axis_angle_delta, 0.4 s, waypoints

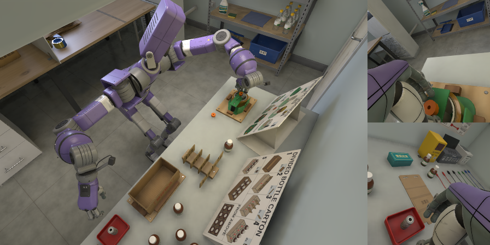R 419 -619 176, 0 0 -100, 57 -82 0, 40, tips 15 20 125, 23 74 125, 6 74 125, -10 40 66. L 551 276 92, 0 0 -100, 68 -73 0, 33, tips 15 -23 124, 24 -71 125, 7 -71 125, -10 -40 66. Base. Camera 794 -569 935, -38 46 -81, 80 60 -3

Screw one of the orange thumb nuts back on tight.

right position: 0.0 0.0 0.0; thumb: 0.0 0.0 0.0; index: 0.0 0.0 0.0; middle: 0.0 -0.1 0.0; ring: 0.0 0.0 0.0
left position: 0.0 0.0 0.0; rotation: 0.00 0.00 -1.00 2.5; gripper: 2.3; thumb: 0.0 -0.2 0.0; index: 0.0 0.7 0.0; middle: 0.0 0.9 0.0; ring: 0.0 0.0 0.0
